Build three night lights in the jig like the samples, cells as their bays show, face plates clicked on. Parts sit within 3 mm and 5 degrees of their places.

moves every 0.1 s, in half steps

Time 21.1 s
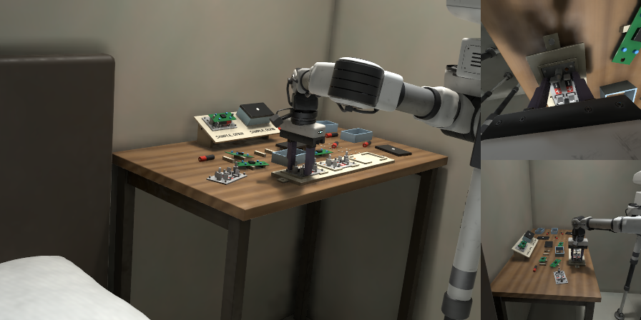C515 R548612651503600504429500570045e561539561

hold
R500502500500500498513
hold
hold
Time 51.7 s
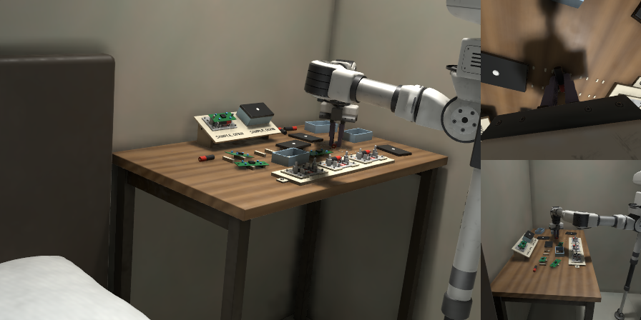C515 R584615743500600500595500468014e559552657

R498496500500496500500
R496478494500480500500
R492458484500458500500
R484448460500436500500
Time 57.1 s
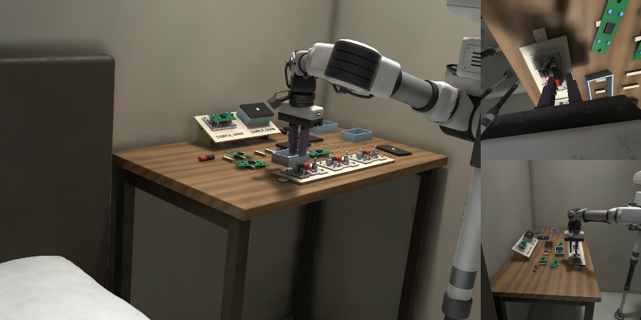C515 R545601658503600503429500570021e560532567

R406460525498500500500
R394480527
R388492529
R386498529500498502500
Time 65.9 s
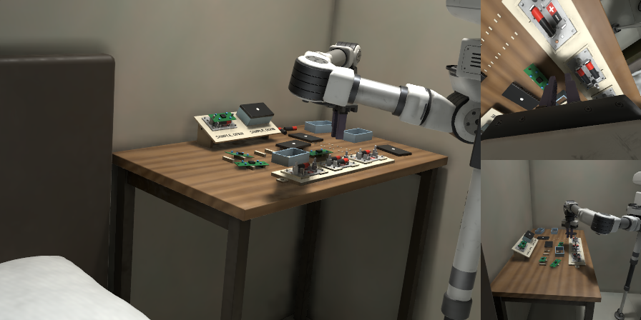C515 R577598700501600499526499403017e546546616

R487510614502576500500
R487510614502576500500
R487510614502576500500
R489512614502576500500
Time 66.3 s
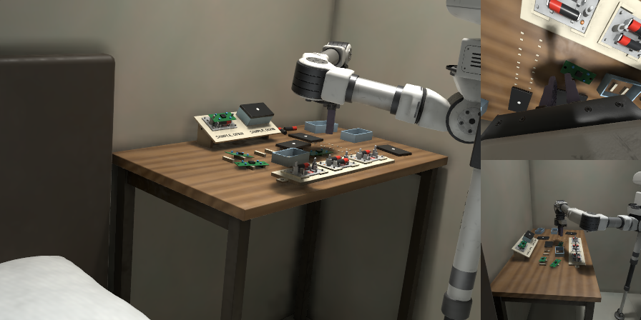C515 R575600723500600500474500403017e550549636

R489512614502576500500
R487514614502576500500
R487516614502574500500
R487520610502574500500
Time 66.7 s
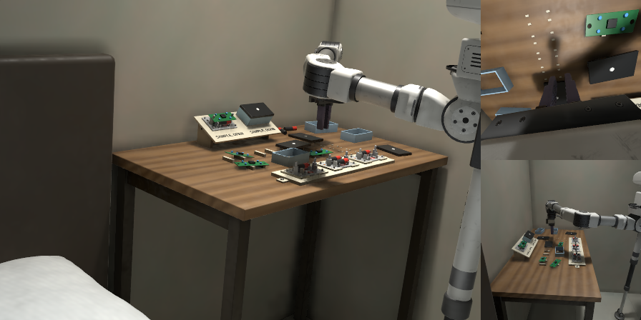C515 R572602746501600499429500429017e559551657

R489524602502570500500
R491528576502556500500
R493528550502538500500
R496520524502520502500
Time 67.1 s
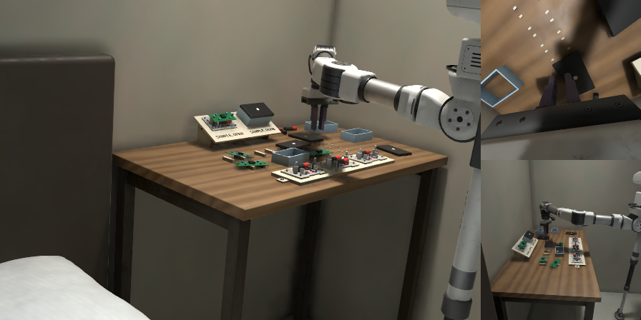C515 R571607761501600499408500460017e571554672

hold
hold
hold
hold
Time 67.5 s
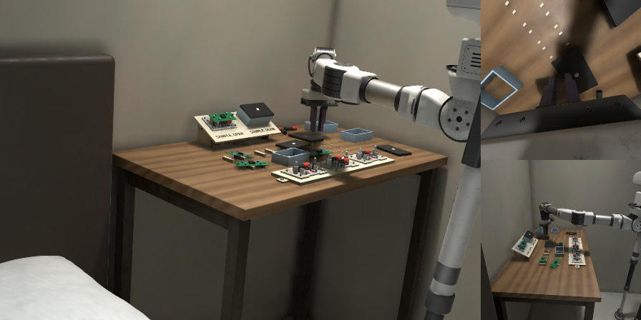C515 R570608763500600500406500465017e572554673

B504501500
B515505500
B531510500
B546514500
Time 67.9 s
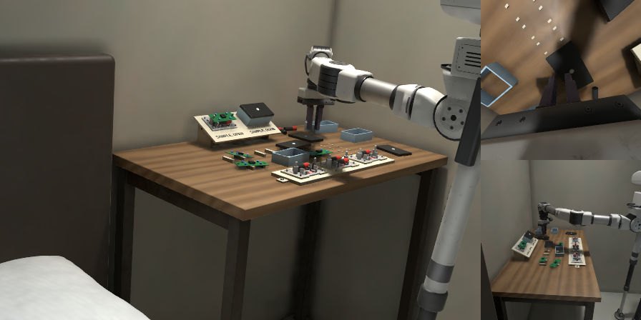C515 R566608765499600500406499465017e567554675

B553516500
B551515500
B542513500
B528508500
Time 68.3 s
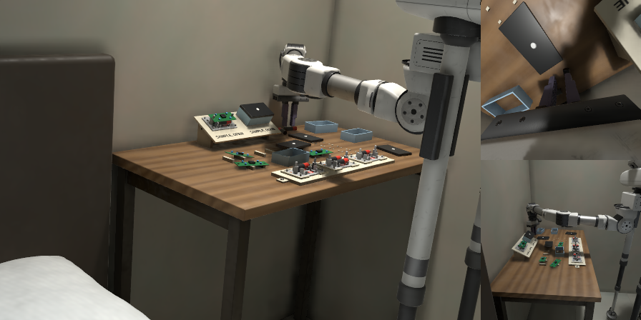C515 R546609775500600500406500465017e548554685

hold
hold
hold
hold
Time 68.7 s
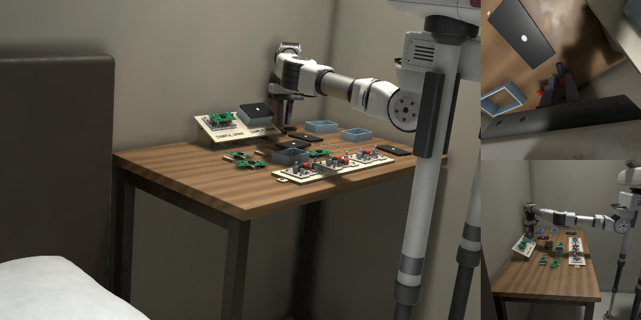C515 R544608777500600500406500465017e546554686

hold
hold
hold
hold
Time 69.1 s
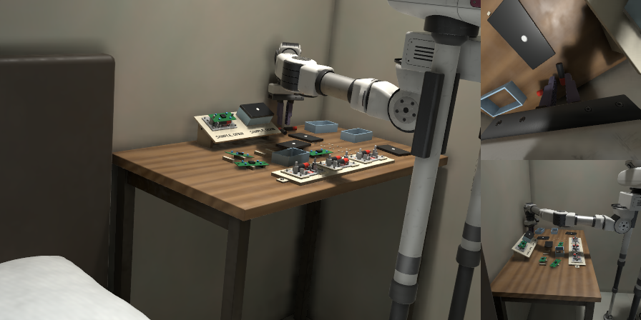C515 R544608776500600500406500465017e546554686

R498512500500502500504
R496522502
R496522502500502498500
R498514502
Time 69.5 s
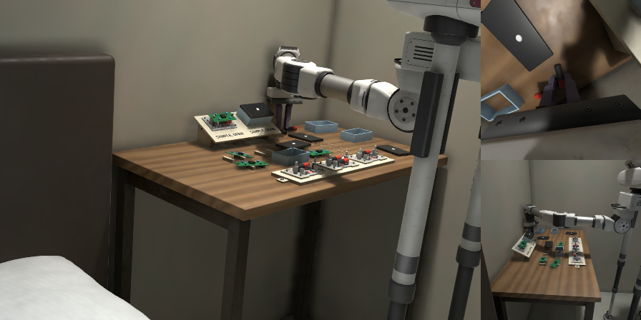C515 R543612777500600500406500466020e546556687

R500514500
R500518500
R500516500
R500510500
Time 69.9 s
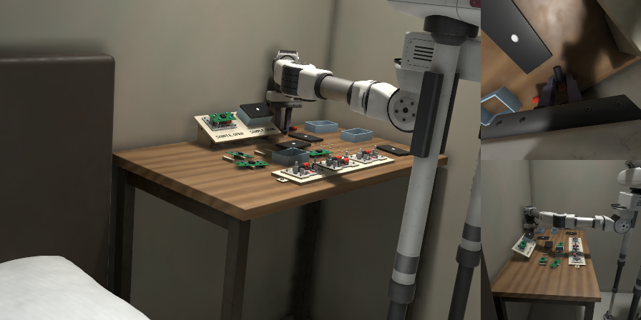C515 R544615777500600500406500466021e546557687

hold
R500502500
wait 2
R500500500500500500479
hold
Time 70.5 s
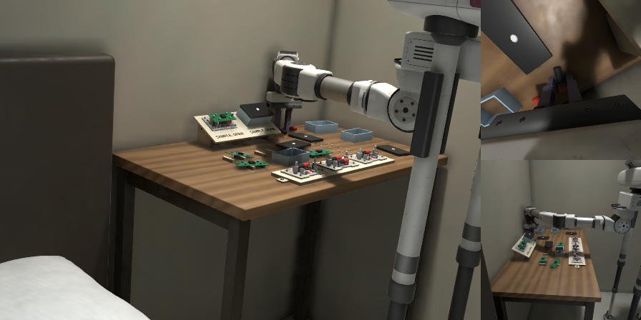C515 R544615777500600500406500466021e546558687

hold
hold
hold
hold
R502488496500504500500
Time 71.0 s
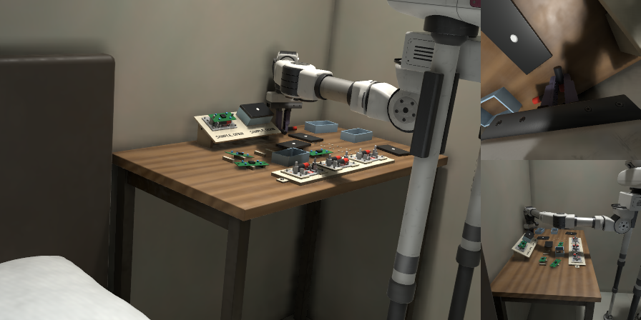C515 R544615777500600500406500466013e546558686

R506468492500512500500
R520450474502520500500
R541444450502528500500
R557452427500534500500
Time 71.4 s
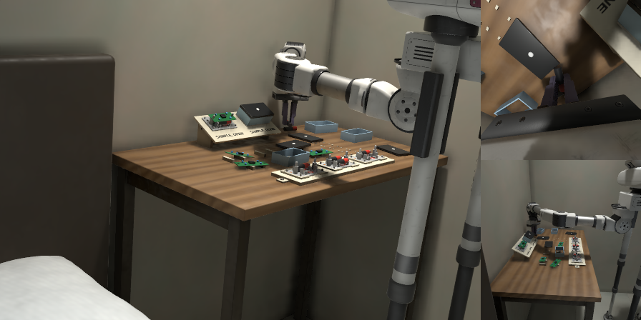C515 R549606770500600501402500481013e541554681

R569464415498538500500
R573480409498540500500
R575490407500540500500
R575496407500538498500
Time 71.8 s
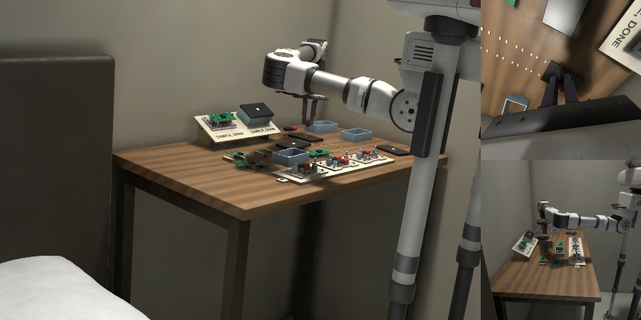C515 R564602752499600501400499508013e532551669

R577498407498538498500
R577498407498538500500
R577498407500538500500
R575498407500538500500
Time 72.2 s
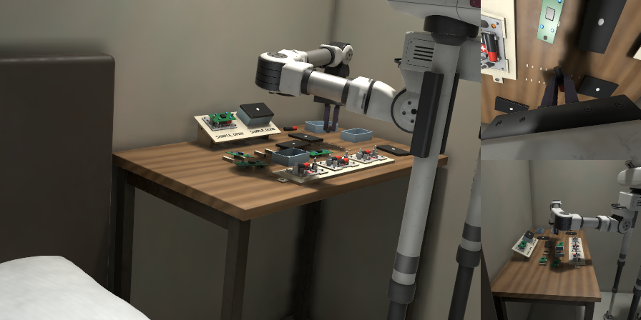C515 R579602734499600501406499534013e528550660

R575498409498540498500
R575498409498540500500e492510486
R575498407498538500500e496508492
R575500409498538500500
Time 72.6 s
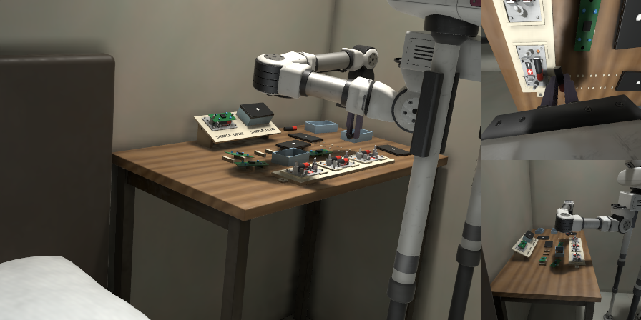C515 R594601715499600500418499558013e526551657

R573502411498538498500
R559512431500530498500
R534530460500516498500
R514532486498506500500
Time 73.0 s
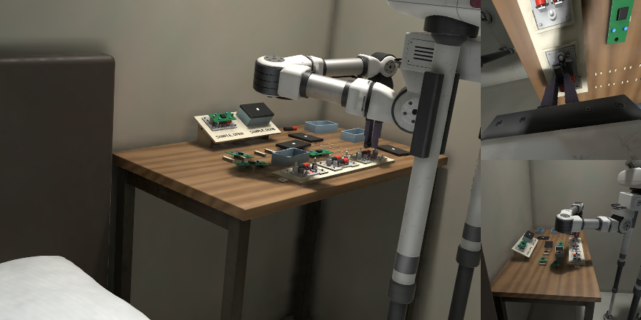C515 R604605703500600500429500571013e526552657

hold
R502504500
R500500500
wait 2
R502504500498500502500
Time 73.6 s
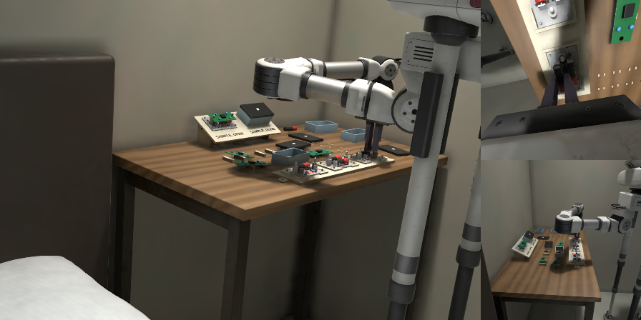C515 R604606703500600500430500571013e526553658

R504508502496500504500
R502510502
R500508500
R500510498
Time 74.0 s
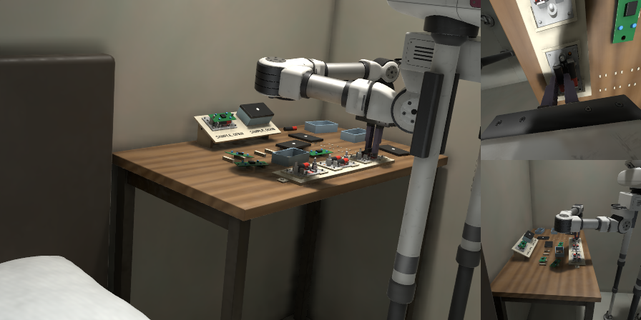C515 R605608704498600498430500571013e527553660

R502512500
R502514500
R500516500
R500520500
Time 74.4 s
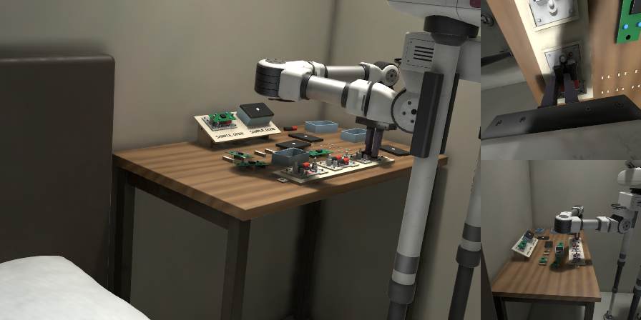C515 R605610703498600498430500571013e527554660

R500526500
R498522500
hold
R498512500
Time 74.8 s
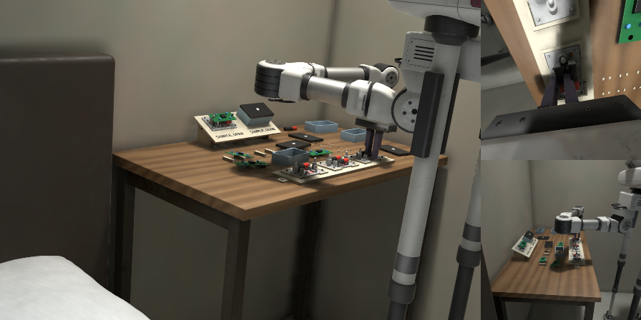C515 R605611703498600498430500571013e527555660

R498506500
R498504500
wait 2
R500504500500500500510
R500504500500500500504
hold
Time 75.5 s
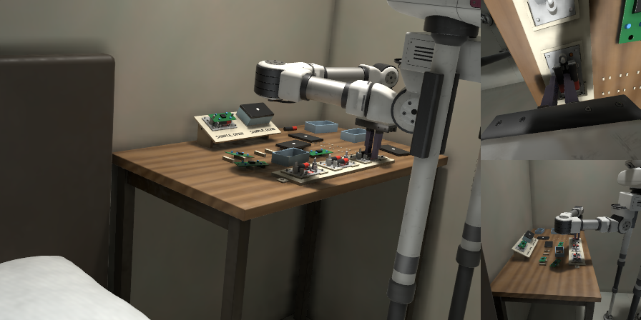C515 R605611703498600498430500571013e527555660

hold
R498490502
R498468502
R486444508
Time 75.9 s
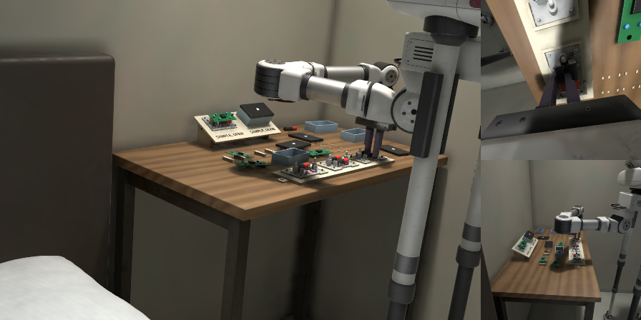C515 R605609703498600498430500571017e527554660

R464434524
R444442541498488500500
R431460549498464500500
R429474551500440498500
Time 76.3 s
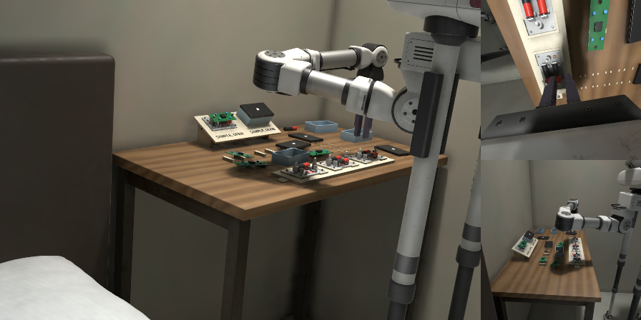C515 R595598710499600497423501563017e526549656

R427480551500422498500
R429482551500412498500
R431482551500408500500
R433482551500410500500
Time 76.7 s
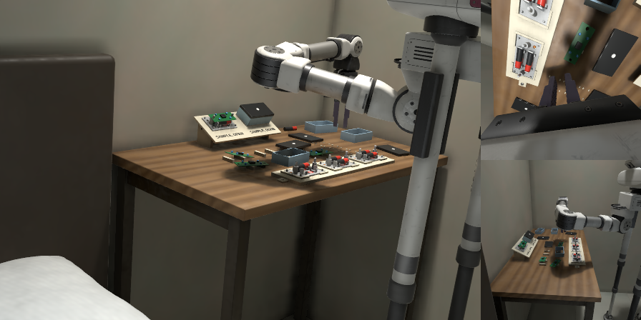C515 R581594721502600497401502510017e525545651

R431484551502410498500
R431484551502408498500
R429484551502408500500
R431484553502410500500
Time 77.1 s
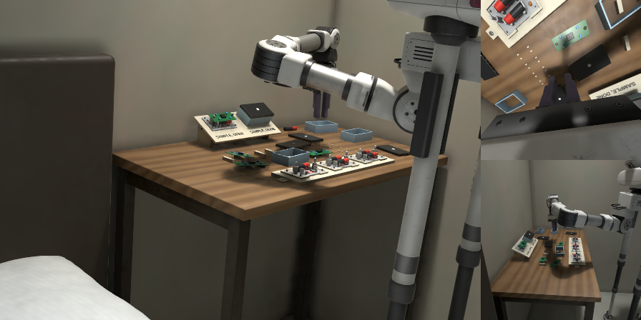C515 R567590731504600500414503449017e525542650

R431484553502410500500
R429484551502408500500
R429484551502408500500
R429484551502410502500
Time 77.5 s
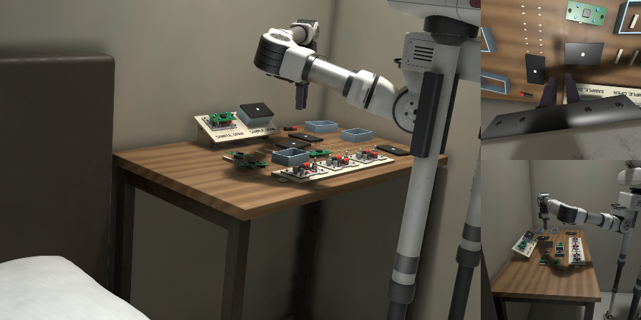C515 R552587741503600504462505408017e527538652

R429484553502410502500
R429482553502408502500
R429484551502408502500
R435486547502416502500
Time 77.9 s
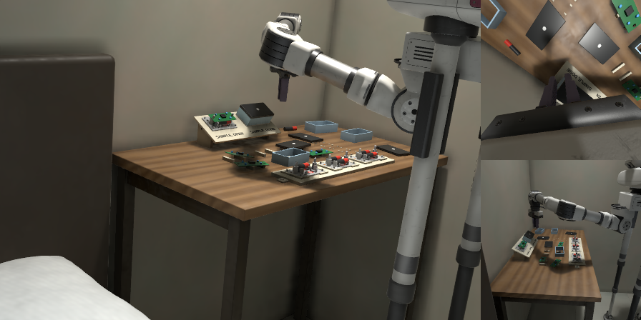C515 R539584751500600506516506402017e530534659

R446488539500432502500
R464492526500454502500
R484496512500478502500
hold
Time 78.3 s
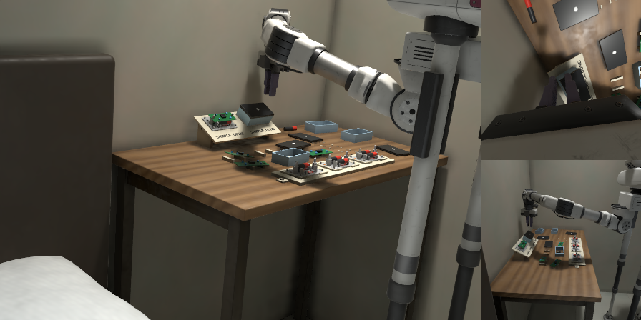C515 R530582757497600505556506417017e533533664

R500500500
hold
hold
B498495500
B496488500
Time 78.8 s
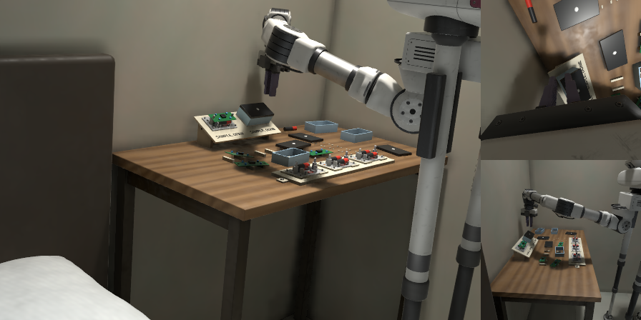C515 R530582758496600506556507417017e534533664

B493478500
B491471500
B488465500
B487461500
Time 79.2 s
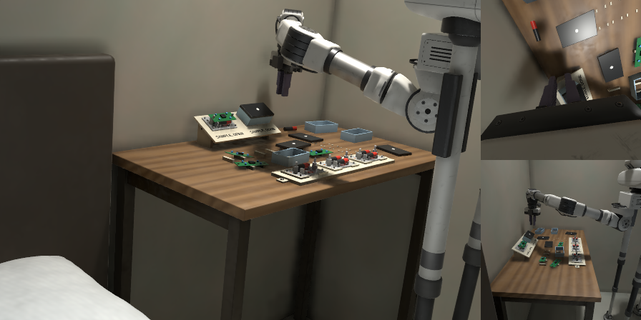C515 R542582764496600506556507417017e544533670

B487460500
B488461500
B489465500
B490471501
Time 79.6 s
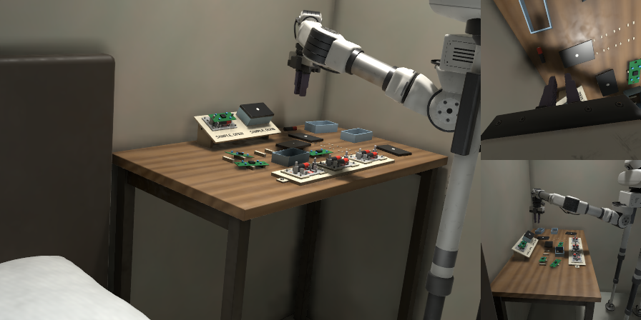C515 R556582771496600505556507417017e558533677

B493478501
B496487500
hold
hold
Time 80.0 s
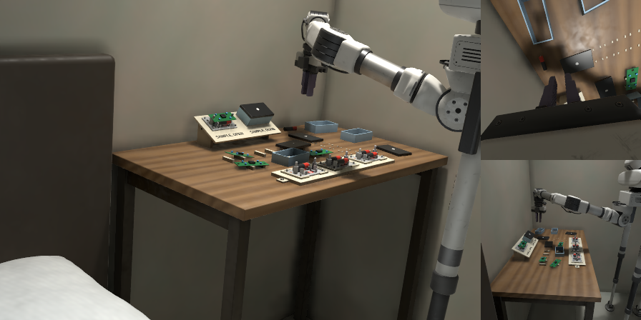C515 R560582773496600505556507417017e564533680

hold
hold
hold
hold
hold
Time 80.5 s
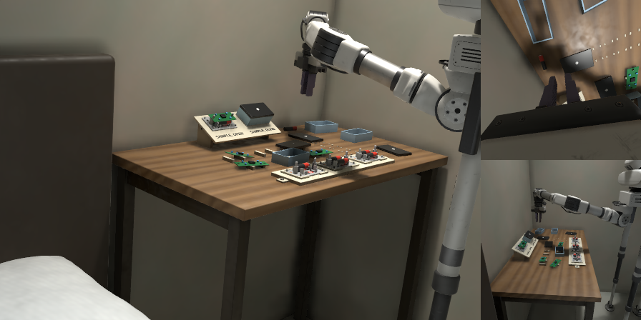C515 R560582773496600506556507417017e564533680

R496518510
R490538522
R482564536
R475580546
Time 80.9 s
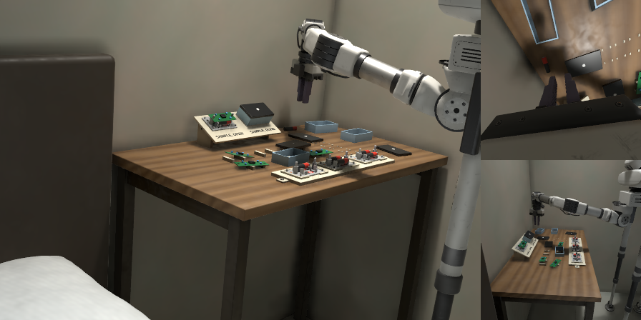C515 R557590778496600505556507417017e565537684

R475590548
R477588546
R484572532
R490552518
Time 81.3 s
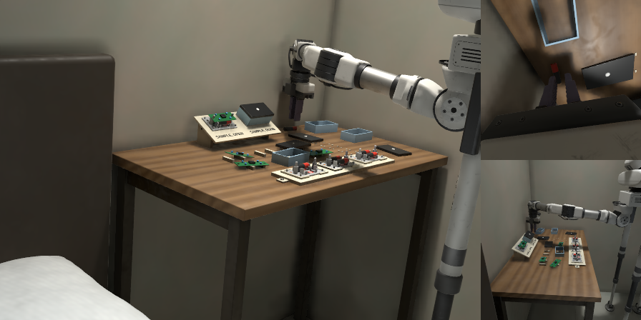C515 R553606786496600505556506417017e569547693

R496526506
R498510502
hold
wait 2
R500498500500500500523
